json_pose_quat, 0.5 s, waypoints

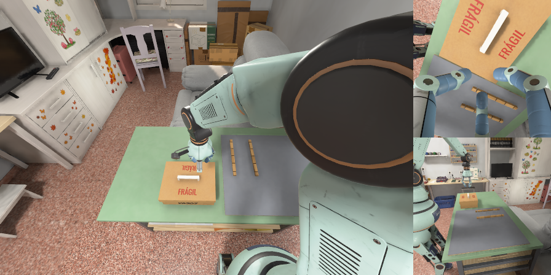R 359 256 1027, -1 0 -100, 100 4 -1, 36, tips 0 -26 147, 23 13 147, -23 13 147. Base. Camera 45 214 1567, 64 4 -77, 6 -100 0
{"arm": {"position": [0.359, 0.256, 1.027], "rotation": [0.005, -0.694, -0.720, 0.001], "gripper": 0.036, "thumb": [0.000, -0.026, 0.147], "index": [0.023, 0.013, 0.147], "middle": [-0.023, 0.013, 0.147]}, "base": [0.000, 0.000, 0.000]}

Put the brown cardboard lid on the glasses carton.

{"done": true}
